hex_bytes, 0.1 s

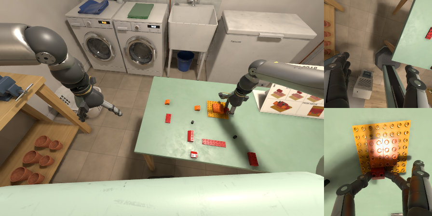R 406 666 440, -1 100 1, 15 -1 99, 25, tips 0 -22 144, 23 87 141, 0 20 146, -23 79 145. L -258 467 284, 0 100 0, 100 0 4, 126, tips 0 76 145, 23 -74 147, 0 -74 147, -23 -74 147. Base. Camera 1527, 0 83 56, 100 0 0

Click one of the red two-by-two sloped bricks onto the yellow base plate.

809801815800800800EB1800800800800800800800800800800800800800800800800800800000800800800800800800800800800800800800800800800
